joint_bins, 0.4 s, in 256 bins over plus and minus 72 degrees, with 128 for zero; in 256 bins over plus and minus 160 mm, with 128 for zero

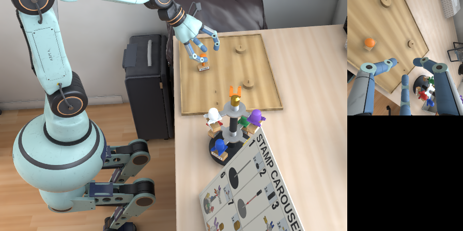R joints -14 -16 120 -32 35 107, 467 37 901, 56 -13 -82, 21 -93 29, 42, tips 0 -29 147, 25 14 147, -25 15 146. Torso joints 9. Base. Camera 252 -887 1644, 6 67 -74, 98 -17 -7

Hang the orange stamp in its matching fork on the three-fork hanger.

108 138 135 98 125 166 76 128 128 128 128 128 128 128 128 128 128 128 128 128
